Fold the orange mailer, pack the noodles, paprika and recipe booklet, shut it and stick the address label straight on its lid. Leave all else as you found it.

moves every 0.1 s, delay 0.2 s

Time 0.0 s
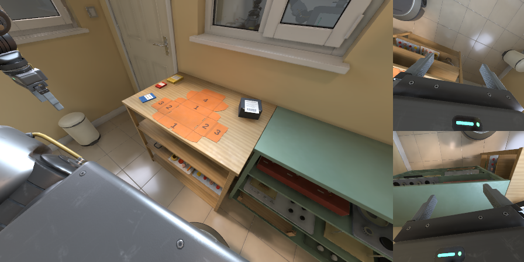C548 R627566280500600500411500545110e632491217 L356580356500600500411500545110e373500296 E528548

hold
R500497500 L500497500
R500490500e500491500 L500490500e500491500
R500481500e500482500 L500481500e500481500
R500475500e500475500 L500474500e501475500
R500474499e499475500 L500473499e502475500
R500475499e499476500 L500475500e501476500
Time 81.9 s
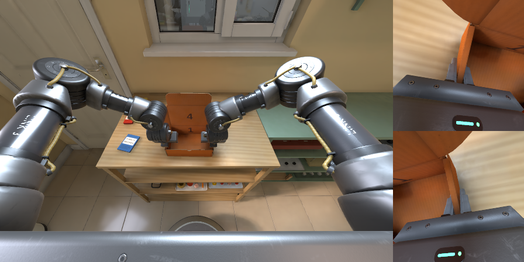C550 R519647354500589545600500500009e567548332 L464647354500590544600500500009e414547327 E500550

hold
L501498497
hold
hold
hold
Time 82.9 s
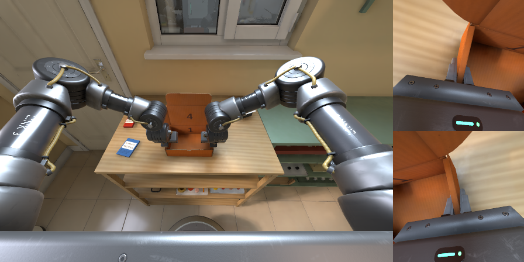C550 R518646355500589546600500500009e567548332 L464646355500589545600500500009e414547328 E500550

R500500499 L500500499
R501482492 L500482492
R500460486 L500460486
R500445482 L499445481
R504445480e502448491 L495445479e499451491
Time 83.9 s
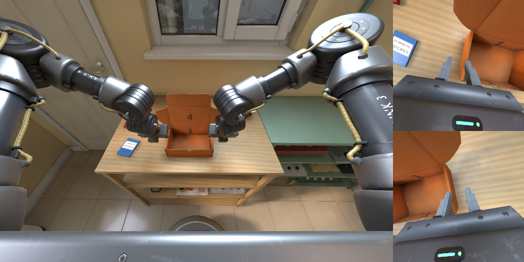C550 R533623346499589546600500500032e586527326 L451623345500589545600500500032e398528319 E500550

L447495526502499500503
R501500500 L449498536502500500500e456511470
L451501542502500500512e467510475
L460503547502500500500e480511485
L469505551503500500517e491513495
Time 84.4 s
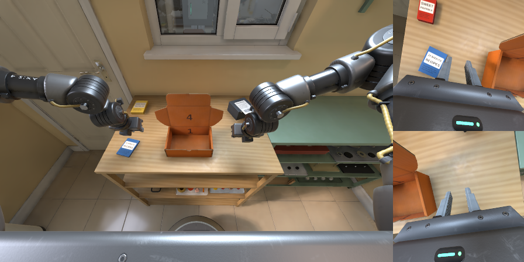C550 R549623346499589546600500500032e600528323 L425621356500588547600500501042e372533303 E500550

L477507555503500500500e503513506
L481512559504500500520e512516515
L484514561504500500500e519516520
L485514561504500500520
L486513560504500500500
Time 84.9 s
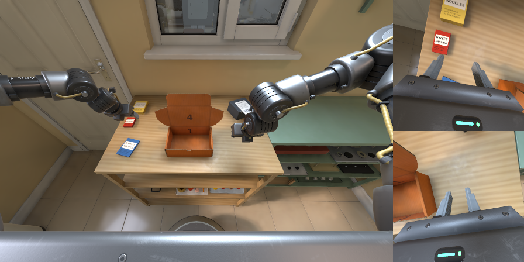C550 R548623346500589546600500500032e599528322 L410625382500586550600500501078e374540306 E500550

L487513560504500500517
L488515558503500500500
L490519554503500500500
L495526540
L499531525
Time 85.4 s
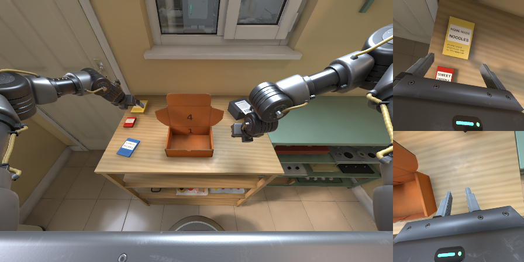C550 R548623346500589546600500500032e599528322 L401632412500584554600500501109e391552319 E500550

L502523512
L503510504501500500500
hold
hold
hold
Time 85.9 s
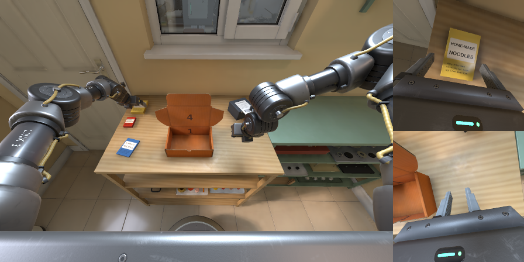C550 R548623346500589546600500500032e599528322 L400641421500583556600500501109e400561323 E500550

hold
hold
hold
hold
L502504505
L503509509500499501490
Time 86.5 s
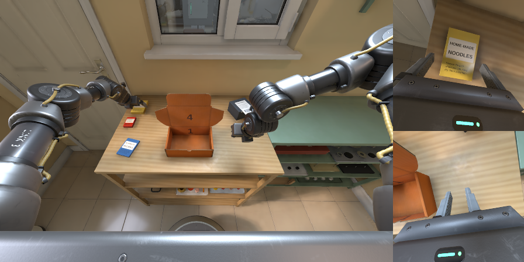C550 R548623346500589546600500500032e599528322 L400641421500583556600500501109e400561323 E500550

L504515507
L502515503500500500473
L500511500500500500500
L498505500
hold
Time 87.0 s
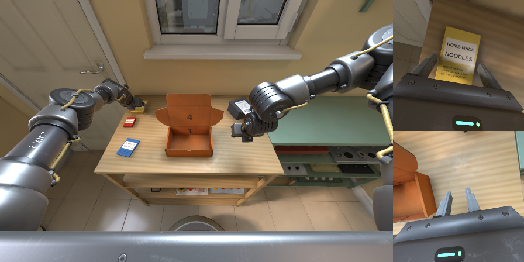C550 R548623346500589545600500500032e599528322 L401647423499583556600500501085e408568325 E500550

hold
L500503499500500500497
hold
hold
L499503499499500500500
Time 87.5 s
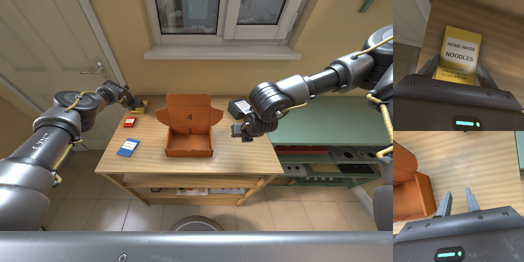C550 R548623346500589546600500500032e599528322 L401647424499582557600500501084e407568325 E500550

hold
hold
hold
L500485495
L501469488498502501500
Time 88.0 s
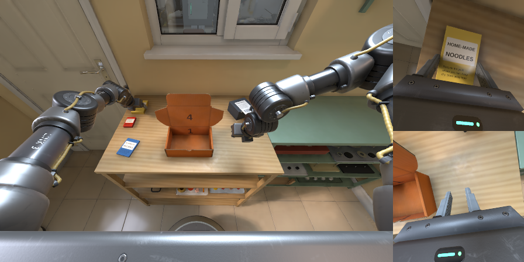C550 R548623346500589546600500500032e599528323 L401647424499582557600500501084e407568325 E500550

L504460474497508502500
Re500499500 L509467456494515504500e455451481
L512473444492521505500
L514479439491524505500
L515482437491526503500e461472472
